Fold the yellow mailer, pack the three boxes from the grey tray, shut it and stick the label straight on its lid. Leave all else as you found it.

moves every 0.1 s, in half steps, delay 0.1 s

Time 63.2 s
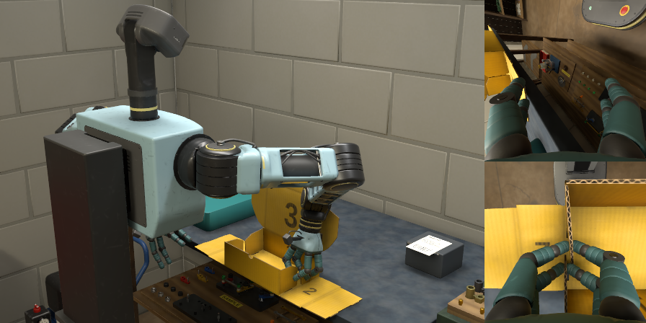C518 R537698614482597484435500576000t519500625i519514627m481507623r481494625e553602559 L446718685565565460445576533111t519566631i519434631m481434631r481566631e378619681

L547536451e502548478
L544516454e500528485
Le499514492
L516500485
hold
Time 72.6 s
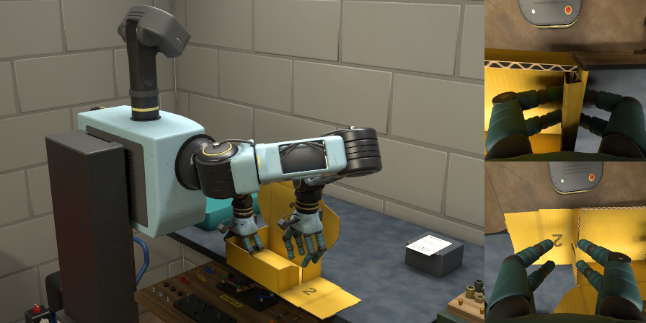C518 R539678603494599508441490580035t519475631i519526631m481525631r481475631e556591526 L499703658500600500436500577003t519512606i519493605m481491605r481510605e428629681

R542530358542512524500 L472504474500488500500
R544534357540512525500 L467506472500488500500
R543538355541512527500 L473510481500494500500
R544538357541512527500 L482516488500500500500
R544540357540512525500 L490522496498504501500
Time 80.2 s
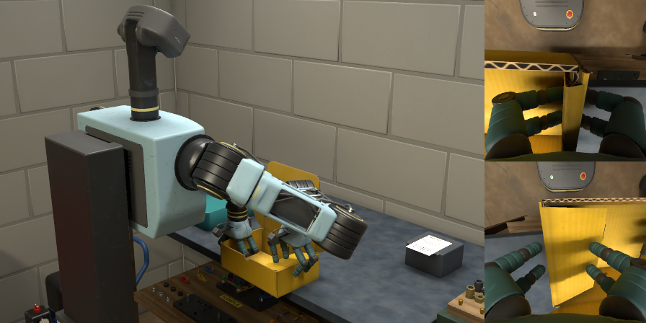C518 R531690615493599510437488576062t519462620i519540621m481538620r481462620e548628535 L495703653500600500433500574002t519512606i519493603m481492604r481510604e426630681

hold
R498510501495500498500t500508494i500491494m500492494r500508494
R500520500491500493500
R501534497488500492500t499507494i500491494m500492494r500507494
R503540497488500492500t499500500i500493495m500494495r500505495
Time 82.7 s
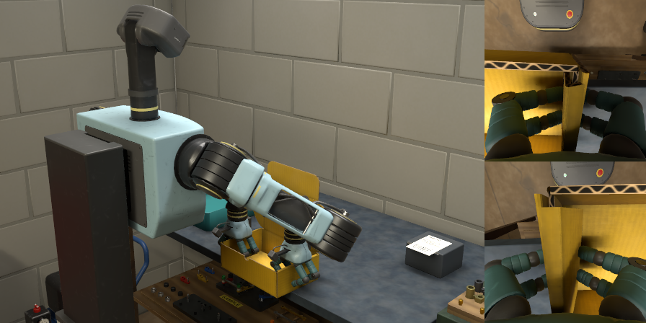C518 R533702612500600500436500577023t519483607i519522609m481521608r481484606e546632538 L495703653500600500433500574002t519512606i519493603m481492604r481510604e427630681

Rt500502498i500490494
Ri500489494m500489494r500505497
Rt500502498i500489493m500489494
Rt500503497i500489493m500489493r500506496
R504504494r500506496
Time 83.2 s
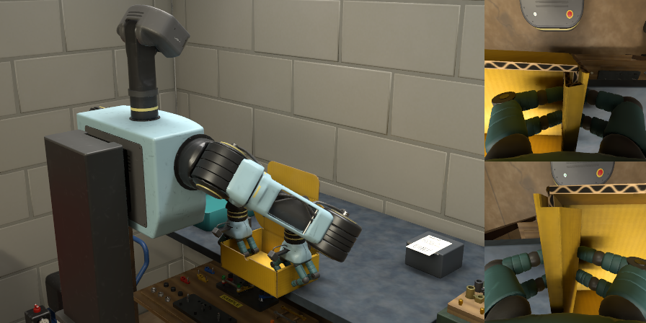C518 R533702612500600500436500577018t519484607i519518607m481518607r481486605e546632538 L495703653500600500433500574002t519512606i519493603m481492604r481510604e427630681

R505506496t500503497m500491494
R503506497t500503497i500491494m500491494r500505497
Rt500503497m500491495r500505497
Rt500503497i500492494r500505497
Ri500492495m500492495r500505497
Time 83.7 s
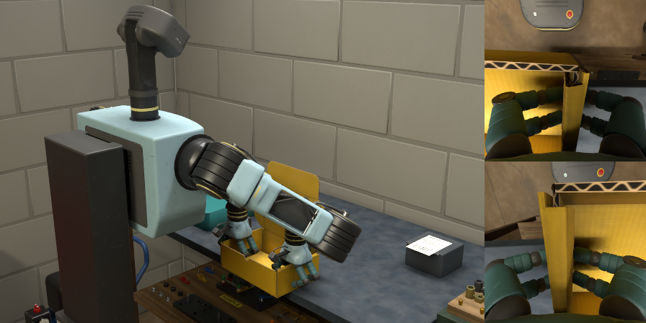C518 R534703612500600500436500577012t519486606i519514605m481514605r481488603e546632538 L495703653500600500433500574002t519512606i519493603m481492604r481510604e426630681

Rt500503496i500493495m500492495r500505497
Ri500493495r500505497
Rt500507495i500490494m500489494r500510496
Rt500509495i500489494m500488494r500511496
Ri500489494m500489494
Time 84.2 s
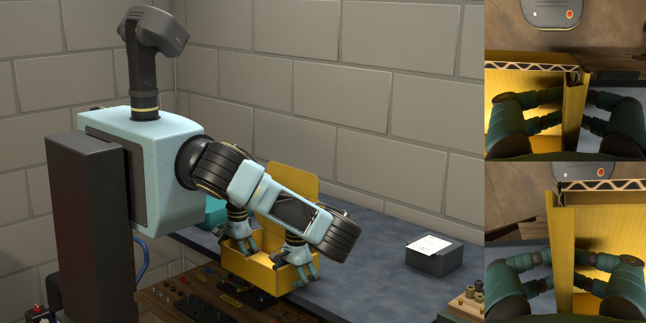C518 R534703611500600500436500577005t519489606i519510604m481510604r481490602e546632538 L495703653500600500433500574002t519512606i519493603m481492604r481510604e426630681

R500500500i500489493m500488492r500511494
R500502500i500489491m500488490
R500504500r500512492
Ri500489491
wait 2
R500508500491500495500t500504497i500492494m500491493r500508495 L495518504507506508500t500495497i500508496m500508496r500490495
R500512500485500489500t500502499i500495497m500494496r500505498 L499516507514508514500t500497499i500505499m500505499r500493498
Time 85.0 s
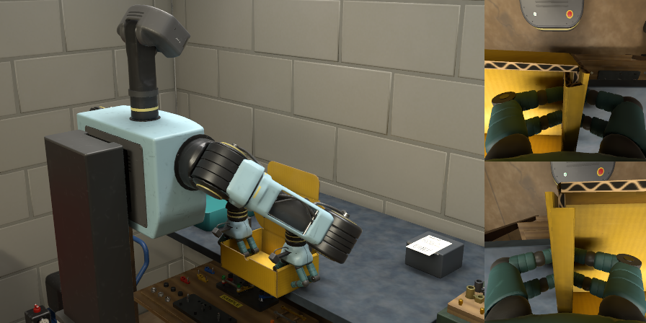C518 R534703611501600500437501577004t519490606i519509605m481510605r481491604e546632538 L495703653499600501434499575003t519512606i519493603m481492604r481510604e427630681

R500518500485500489500t500500501i500497498m500496498r500503499 L499520507514508514500t500499500i500503500m500503500r500495499
R500524500t500499501i500499500m500498499r500502500 L499526507i500502501m500501501r500496500
R500528500i500500501m500499500r500502501 L500532506t500500501i500501502m500500502r500497500
R500532500496498500500t500499501i500502503m500501502r500501502 L500536506t500501501i500500503
Rr500501501 L498526505m500499502r500497500
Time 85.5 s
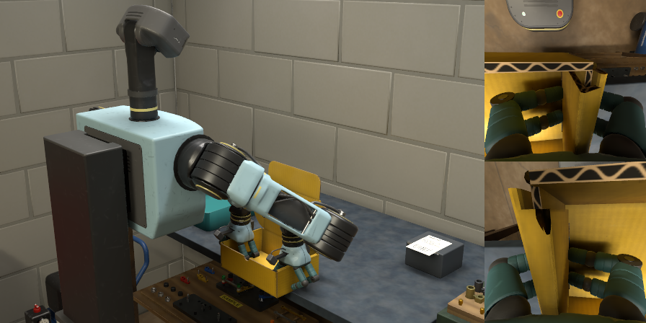C518 R534705611506600493437509577006t519488607i519510605m481510604r481488605e545633542 L495705654494600508436490576005t519513607i519491605m481491605r481512606e431630679

Ri500502502m500501503r500500502 Lr500498500
Rm500501502 L497522503498502501500i500500501
Lt500501501m500499501r500498500
Rt500501499i500499500m500499500r500502500
Rt500501500m500499500 Li500500501
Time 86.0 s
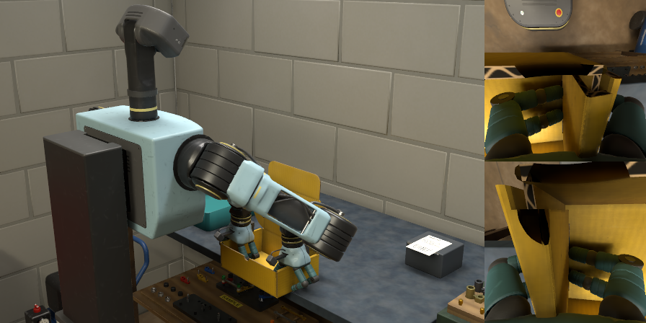C518 R534706611507600493437510577008t519487608i519512607m481511607r481488607e545633543 L495706654494599509437489577007t519514608i519491606m481490607r481513607e432631679

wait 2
R500514500r500501500 L498516505i500499501m500499501r500498500
Rt500500499r500499500 L498514505t500501500i500496501m500496501r500501500
Rt500498500i500502500m500502500r500498500 Lt500503501i500493502m500494502r500504501
R500516500t500496500i500504500m500504500r500496500 L498516505t500503501i500492502m500493502r500505501
R500518500 L496518506i500492502m500493502r500504501
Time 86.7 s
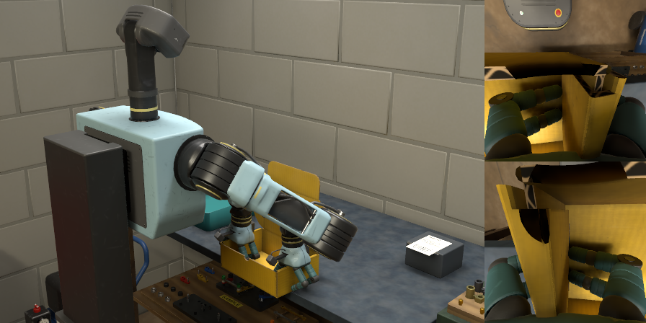C518 R534706611506600493437510577009t519486608i519512607m481512607r481487607e545633543 L495706654493599509437489577012t519516608i519488607m481487607r481515608e432631679

Ri500503500m500503500 L495520504i500492503m500493503
R502520499t500498501i500503501m500503501r500498501 Li500493503
Ri500503502 Li500493503m500494503
Rm500503502r500498501 Li500493504m500493504
Li500493504
Ri500503502m500503502 Lm500493504
Li500493505m500493505
Ri500504503 Lm500492505
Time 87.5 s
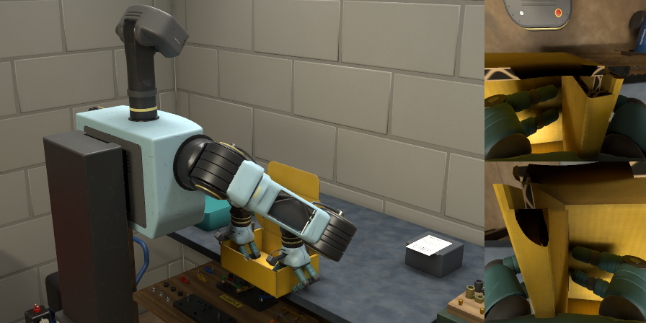C518 R534706611507600493436510577017t519482609i519516607m481516607r481482608e545633543 L495706654494599509437489577018t519518609i519483607m481483607r481518609e432631679

Rm500504503 Li500492506
R500516500t500505500i500497502m500497502r500504500 L498518505t500495500i500501503m500501503r500495500
R500508500501500502500r500504501 L498510505495500498500i500502502m500503502
R500504500501500504500i500497502m500497502r500504501 L498504505t500495500i500503502r500495500
R502500499t500505500i500496501m500496501r500505500 L496502506t500501500i500503502m500503502
R502498499t500499500i500496501m500496501r500505500 L496500506i500504501m500504501r500501500
R502496499t500499500i500495501m500495501r500505500 L495498504i500504501m500504501
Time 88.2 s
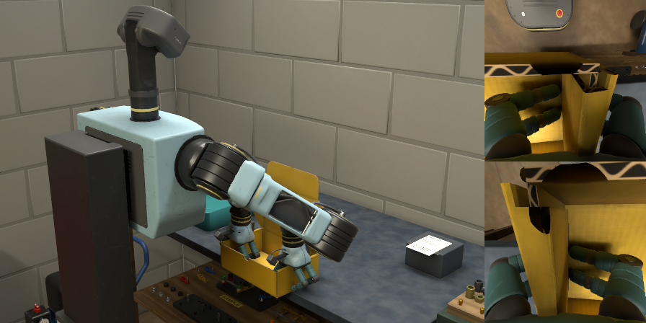C518 R534705611506600493436509577008t519487609i519511609m481511609r481488610e545633542 L495705654494600507437490577011t519515609i519487609m481488609r481515610e431631679

R500496500i500498500m500497500r500499499 L495496504i500505500m500505500
R499496498t500504498i500498497m500498497r500503497 Li500505500m500505500
R502496506t500506497i500495495m500495495r500506495 L500498511i500501499m500501499r500499499
R512496523t500507496i500492493m500492493r500509494 L508498525t500497498i500503497m500503497r500495497
R524498549t500505497i500492494 L520500550499498498500t500495497i500505495m500506495r500492496
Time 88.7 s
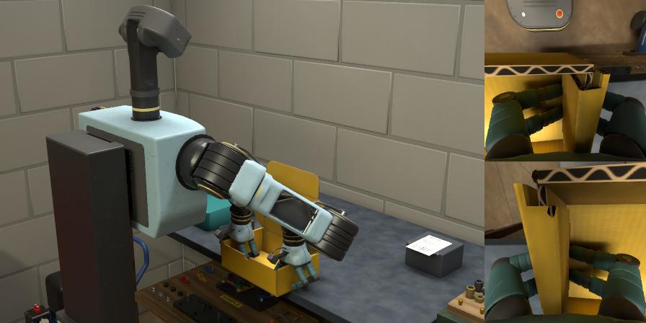C518 R535705613505600493436509577005t519489608i519511609m481511609r481489609e545633543 L496705655494600507437491577009t519515609i519490609m481490610r481515609e431630680

R538500577502498499500r500507495 L531500576t500495497i500507494m500508494r500492495
R546500598 L541500596499496498500
R551498609503496501500 L545500605499496498500
R551498611i500493495 L546500609i500506496m500506495
R551496611502496499500 L546498609499496498500
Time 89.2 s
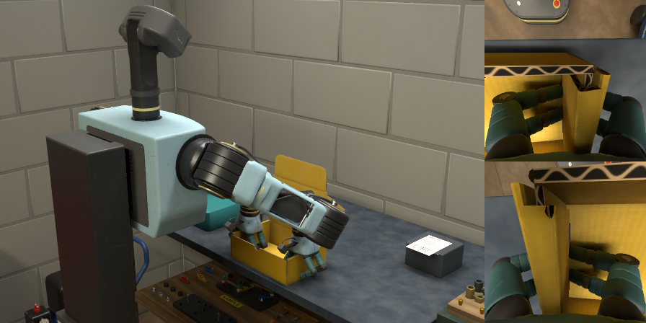C518 R544705631505600493435509575005t519489608i519510609m481510609r481490608e541632561 L504705673494600506435491576005t519513607i519491608m481492609r481512608e434628679

R548496602 L542498599
R541498585504498499500 L534498583
R528498560504498499500 L524500559501498497500
R515500533 L512502534
hold
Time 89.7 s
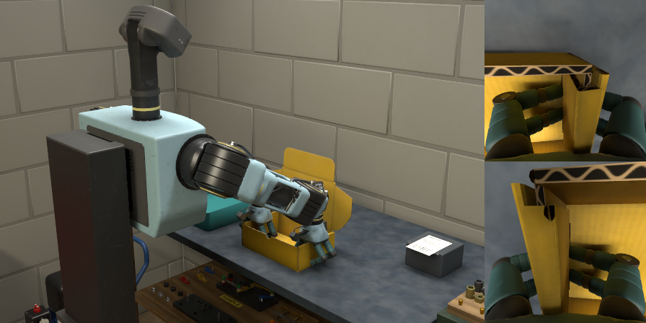C518 R551705648505600493434509574005t519489608i519510609m481510609r481490608e531628579 L511705689494600506434491575005t519513608i519491608m481492608r481512608e441626677

R501500502 L500502504
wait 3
R499498498t500502499i500496498m500496498r500503498 L497500499t500499499i500503498m500503498r500497498
R499496498t500501500i500501500m500501500r500501500 L497498499t500499500i500499500m500499500r500499500
Rt500498500i500502500m500502500r500498500 Lt500502500i500498500m500498500r500502500
R499494498t500496500i500504500m500504500r500496500 L497496499t500504500i500496500m500496500r500504500
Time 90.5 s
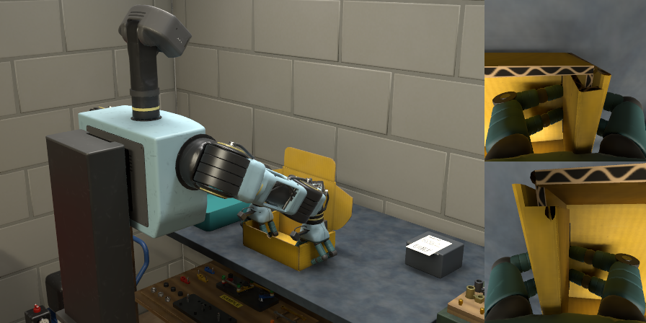C518 R551705648506600494434509574006t519489609i519511609m481511610r481489609e531628580 L511705689494600506434491574006t519513608i519490609m481491609r481513608e442626677

R499494496t500489499i500511499m500511499r500489499 L497496499t500511500i500486499m500486499r500511500
R499490496501500502500t500487500i500514499m500514499r500487500 L498492501t500512501i500485499m500483499r500513500
R497476497504500505500t500491500i500510499m500510499r500490500 L505476502494500496500t500507501i500489500m500488500r500508500
R496456500509500507500t500496501i500505500m500505500r500495500e530488477 L510458504490500491500m500495501r500503501
R495434498510500509500i500501500m500501500 L510436504490500491500i500499501
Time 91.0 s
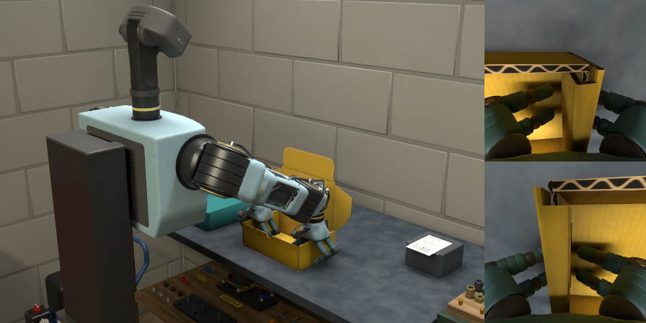C518 R551702648504600496434506575032t519476609i519524609m481524609r481476609e533627578 L512702690496600504434494575032t519525609i519476608m481475609r481524609e441625678

R495418493509500507500 L508418503493500492500e486464525
R493404492 L502402499m500501500
R493400492 L496398495497500497500
R493426494501500502500 L494424496
R496458495
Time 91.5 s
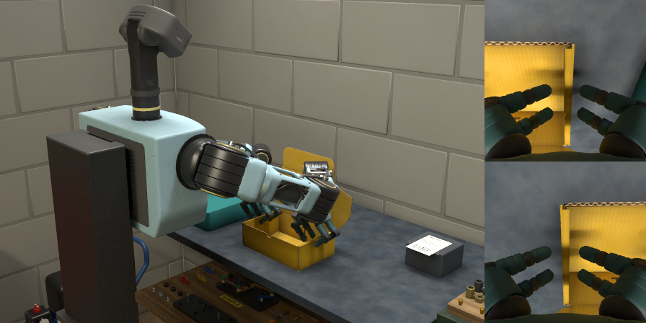C518 R550686648501600500434501575033t519476609i519524609m481525609r481476609e541622571 L513686690500600501433500575032t519524609i519476609m481476609r481524609e436618683

hold
hold
hold
hold
L497498497
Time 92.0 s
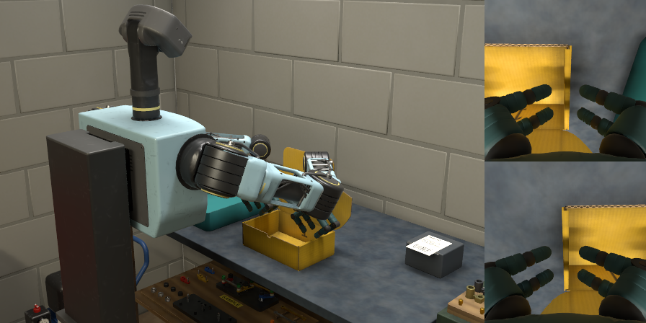C518 R550683647500600500434500575033t519476609i519524609m481525609r481476609e541622571 L512683690500600500433500575032t519524609i519476609m481476609r481524609e436617683

hold
R498498494
hold
hold
hold
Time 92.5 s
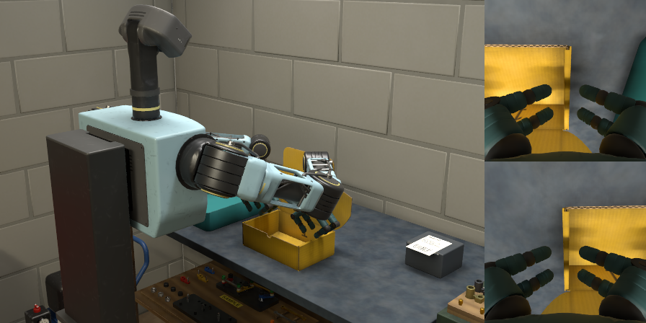C518 R550682647500600500434500575033t519476609i519524609m481525609r481476609e542622571 L512683690500600500433500575032t519524609i519476609m481476609r481524609e436617683

R499500496
Lt500503505i500497505m500496505r500503505
Lt500514516i500485516m500485516r500515516
Lt500528521i500470521m500470521r500530521
Lt500536516i500465517m500465517r500535517
Lt500525508i500470508m500470508r500529508
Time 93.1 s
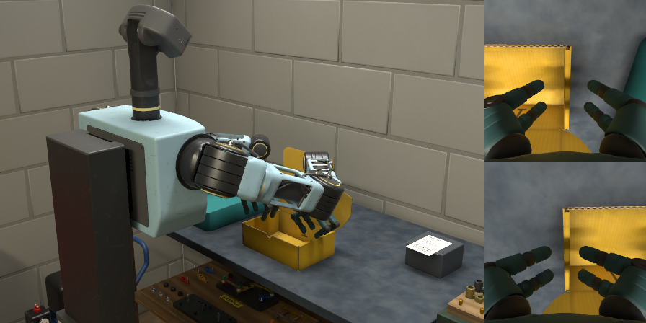C518 R550683647500600500434500575033t519476609i519524609m481525609r481476609e542622571 L512683690500600500433500575094t519557631i519446630m481446631r481554631e436617683

Lt500513502r500517502
Lt500506500i500492500
hold
hold
Rt500497505i500503505m500503505r500497505
Rt500486515i500514516m500514516r500485516
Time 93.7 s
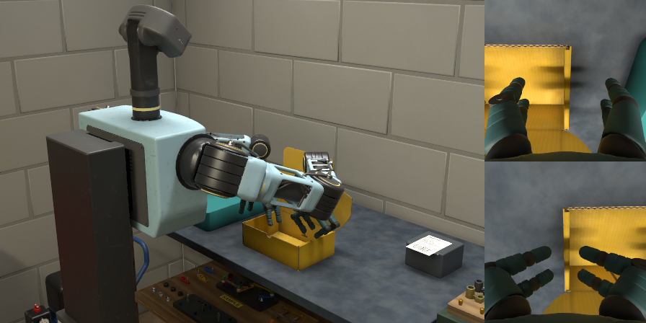C518 R550683647500600500434500575034t519475610i519525609m481525610r481475610e542622571 L512683690500600500433500575111t519566631i519434631m481433631r481566631e436617683

Rt500472521i500530522m500530522r500470522
Rt500464517i500535518m500535518r500465518
Rt500474508i500530508m500530508r500470508
hold
Rt500494499
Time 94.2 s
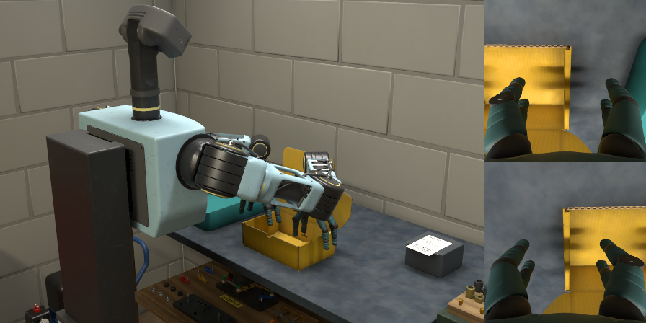C518 R550683647500600500434500575110t519437632i519563631m481564631r481436631e542622571 L512683690500600500433500575111t519566631i519434631m481433631r481566631e436617683

Ri500503500
R499496496500498500500 L497496499t500496500i500504500m500504500r500497500
R498476475499486498500 L491470510501498497500t500488500i500513500m500513500r500488500
R498448447501472497500 L480436525505496496500t500488500
R499438423500460496500 L459434553510490492500t500489500i500512500m500512500r500489500
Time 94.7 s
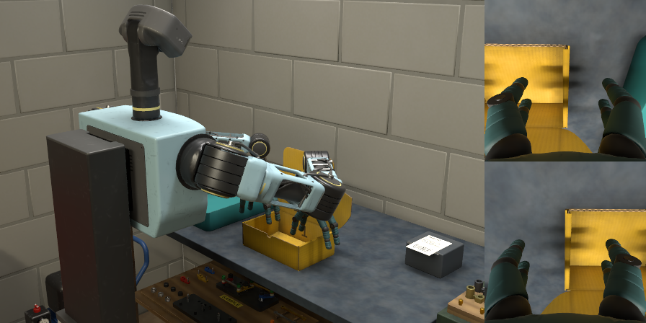C518 R550680644501600500429501570112t519433631i519567631m481566631r481434631e544621567 L511679692501600501433500574097t519556631i519443631m481443631r481557632e434616685

R498444410500454494500 L437454579513484488500t500489500i500511500m500512500r500490500
R497456406498450494500 L422478601516480485500t500489500i500512500m500512500r500490500
R497464408498450494500 L414492612517478484500t500489500i500512500m500512500r500490500
R497470408498448494500 L414496617519478484500t500489500i500511500m500512500r500490500
R499474408498450494500e521476414 L413500615519478484500t500496500i500505500m500505500r500490500e410486513
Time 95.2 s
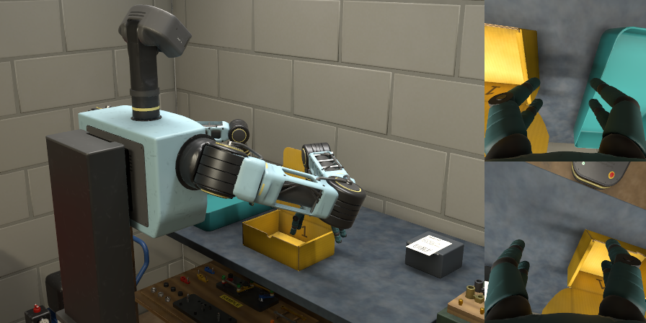C518 R550670627506600502410504543112t519433631i519567631m481566631r481434631e552619549 L497673712510599512424500565065t519541631i519459631m481459631r481544632e416613690

R499476406496450495500 L413498615520478485500t500496500i500505500m500505500r500497500e419486507
R499476406496450495500 L413498615522478485500t500498500r500496500e424484503
R499478406498448494500 L413498615523478487500i500503500m500504500
R499480408498448494500 L413498615523478487500t500492499i500511499m500512499r500489499
R499482408498448494500 L415498614523478487500t500498500i500502500m500502500r500498500
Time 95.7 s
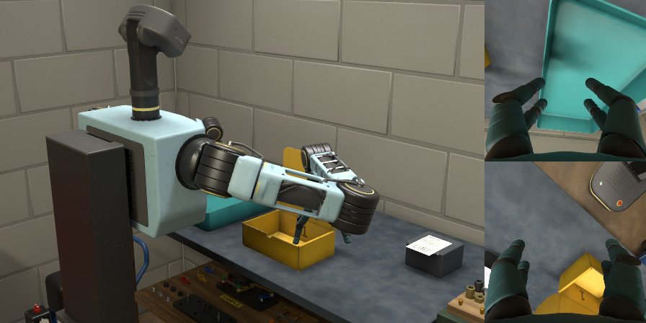C518 R550665607510599504401509505112t519433631i519567631m481566631r481434631e554613530 L478673738517594529414500551050t519534631i519467631m481468631r481534631e400610691

R499482406498450494500 L415498614523478488500t500501500i500499500m500498500
R499482406498450494500 L413500615523478488500m500495500r500503500
R499482406498450494500 L415498614524478490500t500502500
R499482408498450494500 L415500614524478490500
R498484410498450494500 L416498612524478490500
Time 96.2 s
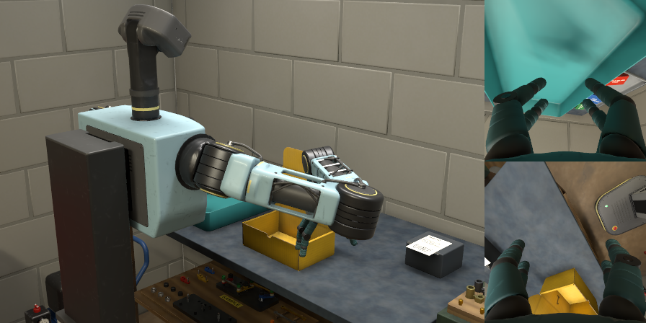C518 R551662588512599507405514470112t519433631i519567631m481566631r481434631e550607510 L461673762518587546407500537055t519536631i519464631m481464631r481536631e393610689

R498488432499462496500 L435500585519484493500
L459498549
R499498481 L484498519
hold
hold
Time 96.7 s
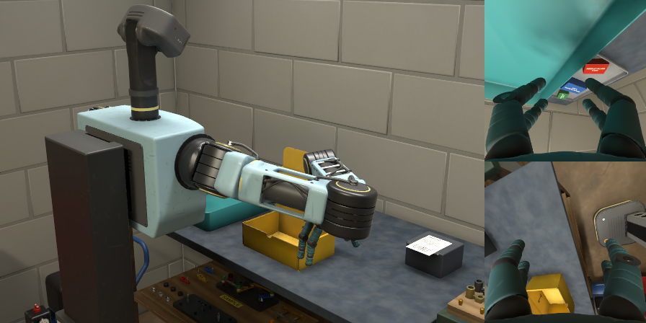C518 R550661582512599508410515458112t519433631i519567631m481566631r481434631e546602500 L454673771518583552405500532055t519536631i519464631m481464631r481536631e391610689

hold
hold
hold
R499498498 L499498496
L499498496
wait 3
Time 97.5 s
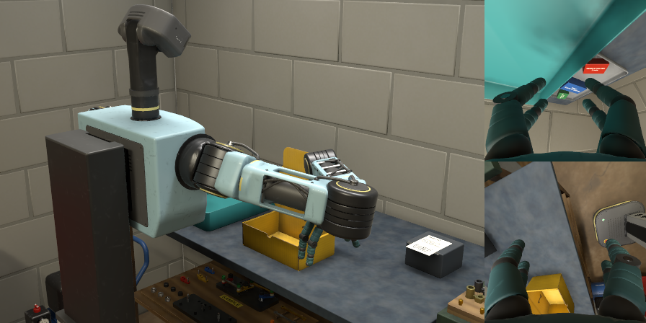C518 R551660581512599508410514458112t519433631i519567631m481566631r481434631e546602500 L454673771518583553405500532055t519536631i519464631m481464631r481536631e391610689

B501504498
B503512494
B506522489
B508531485
B510540481
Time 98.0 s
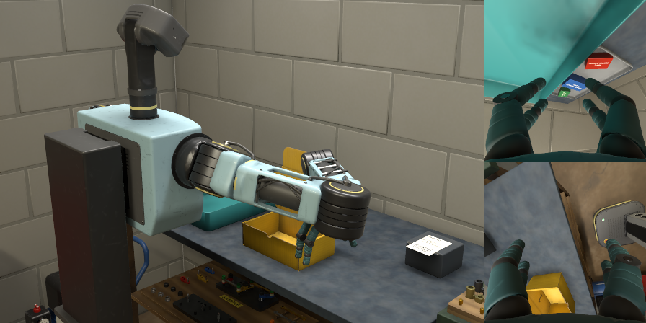C518 R547661585512599508409514461112t519433631i519567631m481566631r481434631e540602505 L457672777519583552406500535055t519536631i519464631m481464631r481536631e391610698

B512547478
B514552475
L497498499 B516556472
B516559471
B516560471
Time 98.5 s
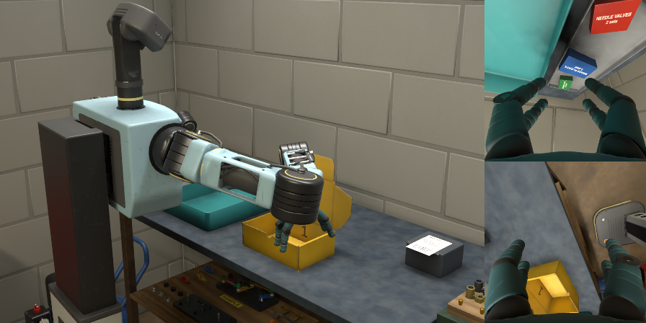C518 R535660602513599507406514470112t519433631i519567631m481566631r481434631e520602522 L464673802524583550410500544055t519536631i519464631m481464631r481536631e391610729

B516558471
B516556472
B514552475
B512546478
B510539481
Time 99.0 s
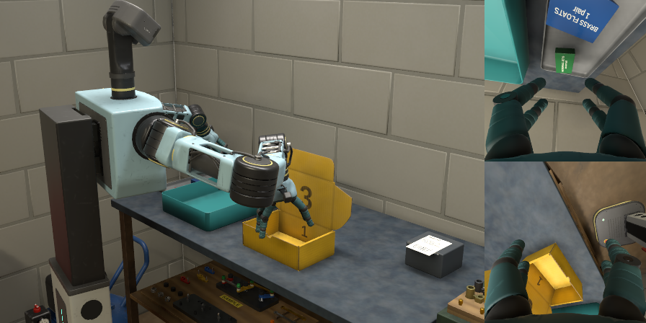C518 R524660620514599505403515480112t519433631i519567631m481566631r481434631e502602542 L474673827529583547415500553055t519536631i519464631m481464631r481536631e394610761

B508531485
B506521489
B503511494
hold
hold
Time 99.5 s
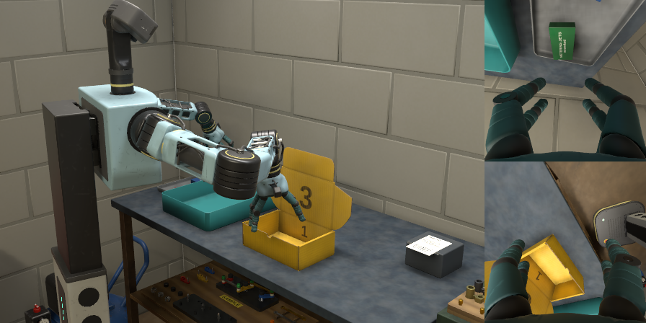C518 R522660626514599504402514483112t519433631i519567631m481566631r481434631e496602548 L478673834531583546417500556055t519536631i519464631m481464631r481536631e396610772

hold
hold
hold
hold
hold
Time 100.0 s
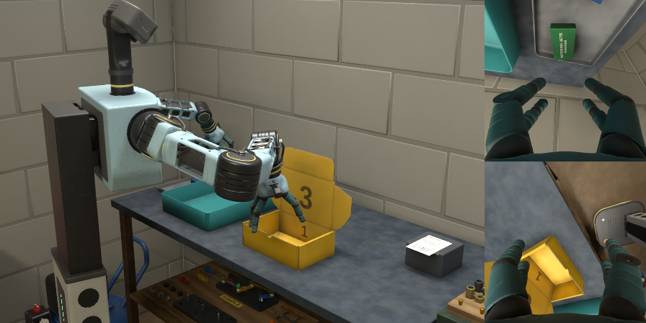C518 R522660626514599504403514483112t519433631i519567631m481566631r481434631e496602549 L478673834531583546417500556055t519536631i519464631m481464631r481536631e396610771

hold
L499528498t500502500i500498500m500498500r500501500
L502562499
L502586499
L503590501
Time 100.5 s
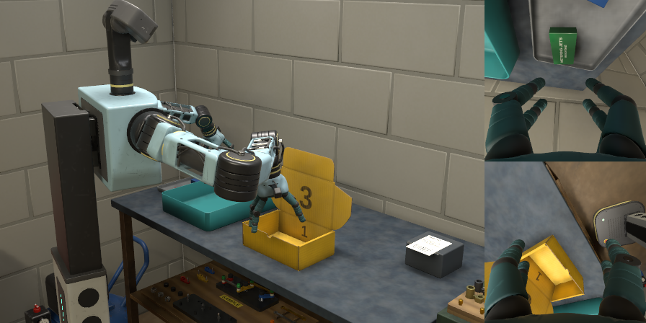C518 R521660626514599505403515483112t519433631i519567631m481566631r481434631e496602549 L479681834531583546417500556058t519538631i519463631m481463631r481537631e398613771

L500582500
L497570499
L497554497502500499500
L497542497
L497526497
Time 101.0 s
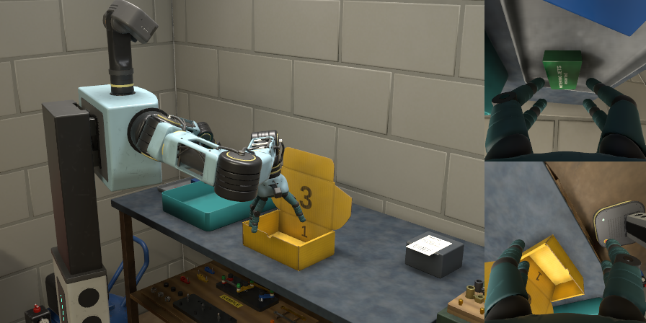C518 R522660626514599505403515483112t519433631i519567631m481566631r481434631e496602549 L479695834531583546417500556059t519538631i519463631m481463631r481537631e403619768

hold
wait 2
L499498498
hold
R499500498500494500500 Lt500488500i500512500m500512500r500488500
R501500497499484498500
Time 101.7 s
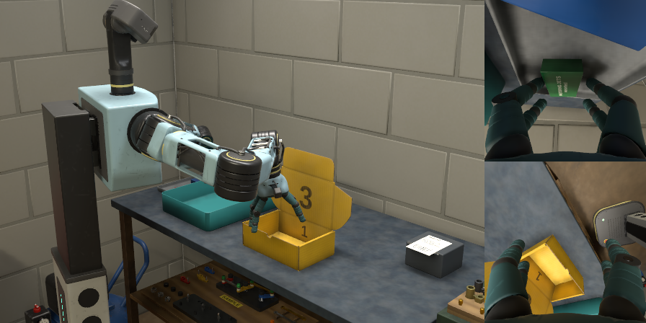C518 R522660626514599505403515483112t519433631i519567631m481566631r481434631e496602549 L479697834531583546417500556059t519538631i519463631m481463631r481537631e404620768

R500500496499474496500 L499492498t500488500i500512500m500512500r500488500
R500500496499468496500 L497480499t500498499i500504499m500503499r500496499
R500500494500466496500 L497450499t500496499i500508498m500505499r500494498
R501500493500466496500 L497412497t500494498i500511497m500507498r500493497
R501498493500470496500 L501388480500504500500i500510498r500494498
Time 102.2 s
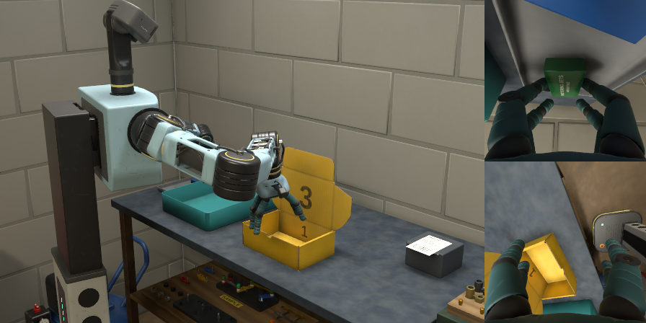C518 R522661625515599507408516465112t519433631i519567631m481566631r481434631e494601547 L479692834531583546417500556041t519528631i519471631m481475630r481524631e401617769

L503382454500512500500t500491498i500512497m500507498r500494498
L507404422500520500500m500504499
R499500498 L509436393500528500500i500512498r500497500
L510466371500534500500
L512484359498538501500
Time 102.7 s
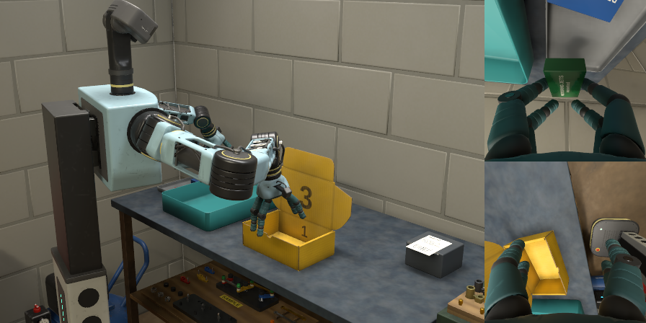C518 R522661625516598508412518455112t519433631i519567631m481566631r481434631e494601547 L480674822536583543424500564040t519527631i519471631m481482629r481517629e390609771

L512492355498540501500
L512498353498540501500
L512500353497540499500
L512500353497540499500e489490500
L512500353497542499500
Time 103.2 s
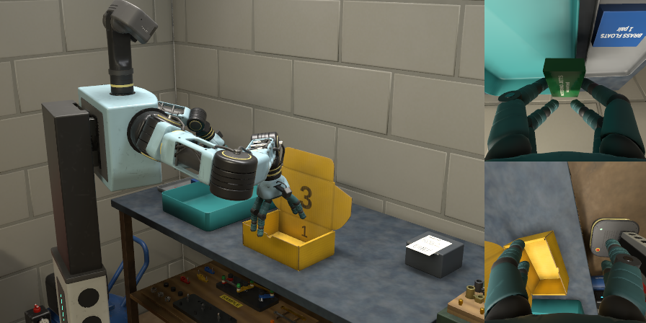C518 R522661625516598508412518455112t519433631i519567631m481566631r481434631e494601547 L483673790547583531446499584040t519527631i519471631m481482629r481516629e384607771

L512498353498542501500
L512498353500540500500
L514500352500540500500
L512500355498540501500
L513498357497540499500
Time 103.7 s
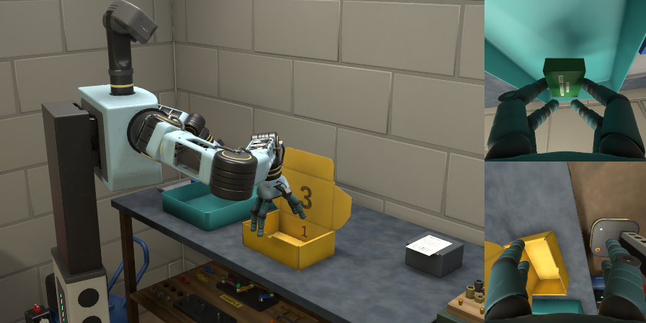C518 R522661625516598508412518455112t519433631i519567631m481566631r481434631e494601547 L487673760553583517471499596040t519527631i519471631m481482629r481516629e386608771

L513498357497540499500
L513498357500540500500
L516500358500540500500
L522498357500540500500
L532498360498542501500e581538487
